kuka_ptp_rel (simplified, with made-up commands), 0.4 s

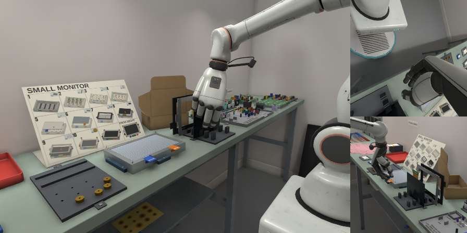R joints 4 -13 120 -9 78 -154, 469 -18 127, 45 -34 -83, -37 78 -52, 19, tips 21 46 176, 33 87 178, 9 87 178, -14 57 94, -30 55 84. Torso joints 405. Base. Camera 34 639 339, 66 -70 -25, -73 -68 -2

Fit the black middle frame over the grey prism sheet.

PTP_REL {A1 12.77, A2 8.26, A3 -11.18, A4 1.76, A5 12.25, A6 4.94}
GRIP(19.2)
